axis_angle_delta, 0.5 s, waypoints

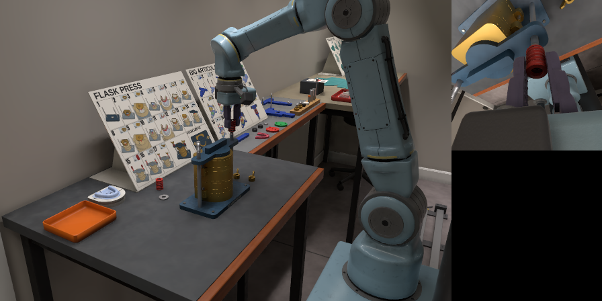R 493 -65 192, 0 1 -100, -35 -94 -1, 20. Camera 4 786 483, 47 -81 -35, -86 -51 0

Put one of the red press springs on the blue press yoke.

position: 0.0 0.0 -1.3; gripper: 0.0
